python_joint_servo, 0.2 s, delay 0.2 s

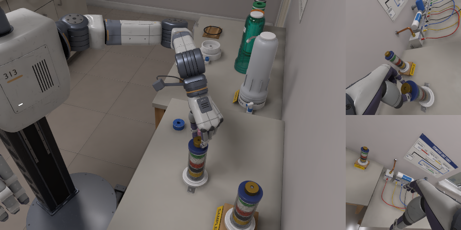R joints 120 60 -76 113 90 -99 52, 472 -257 416, 0 0 -100, 100 0 0, 96, tips 15 -12 123, 21 106 124, 4 106 125, -13 107 122, -28 104 102. L joints 78 51 -69 104 71 -69 23, 592 187 188, 0 0 -100, -88 48 0, 15, tips 17 -25 124, 15 -64 125, 6 -45 62, -10 -43 56, -22 -42 51. Torso joints 671. Base. Camera 843 -305 800, -42 60 -68, 81 58 1
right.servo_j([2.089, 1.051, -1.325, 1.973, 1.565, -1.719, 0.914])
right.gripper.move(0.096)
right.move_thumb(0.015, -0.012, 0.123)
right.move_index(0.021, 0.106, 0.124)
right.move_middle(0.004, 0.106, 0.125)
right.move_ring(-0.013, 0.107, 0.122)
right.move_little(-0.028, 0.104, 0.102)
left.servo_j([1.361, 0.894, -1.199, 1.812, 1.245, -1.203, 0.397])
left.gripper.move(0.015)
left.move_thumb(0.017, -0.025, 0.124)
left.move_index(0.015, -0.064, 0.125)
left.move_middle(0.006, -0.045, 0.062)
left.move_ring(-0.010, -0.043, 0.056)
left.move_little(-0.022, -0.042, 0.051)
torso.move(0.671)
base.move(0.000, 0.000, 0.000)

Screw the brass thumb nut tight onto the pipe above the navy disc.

right.servo_j([2.085, 1.048, -1.329, 1.966, 1.561, -1.715, 0.910])
left.servo_j([1.361, 0.841, -1.199, 1.690, 1.256, -1.184, 0.323])
left.gripper.move(0.020)
left.move_thumb(0.017, -0.020, 0.125)
left.move_index(0.015, -0.068, 0.125)
